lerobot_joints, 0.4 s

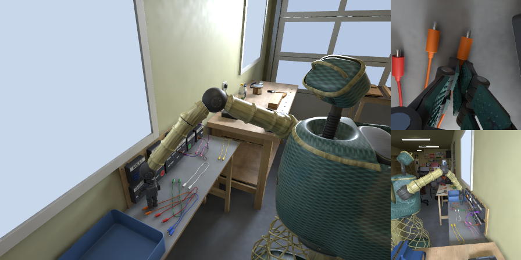R joints 119 -14 20 78 -14 -40 -11, 820 110 18, 2 3 -100, 68 -73 -1, 5. Torso joints 622. Base. Camera 325 843 942, 27 -84 -48, -96 -29 -2
{"j1.pos": 119.4, "j2.pos": -14.4, "j3.pos": 19.6, "j4.pos": 78.4, "j5.pos": -14.0, "j6.pos": -39.7, "j7.pos": -10.6, "grip.pos": 5, "t1.pos": 621.9, "forward.pos": 0.0, "left.pos": 0.0, "turn_left.pos": 0.0}

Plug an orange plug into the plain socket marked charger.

{"j1.pos": 124.1, "j2.pos": -14.2, "j3.pos": 21.7, "j4.pos": 81.4, "j5.pos": -13.6, "j6.pos": -41.2, "j7.pos": -11.2, "grip.pos": 0, "t1.pos": 621.9, "forward.pos": -0.1, "left.pos": 0.0, "turn_left.pos": 0.0}
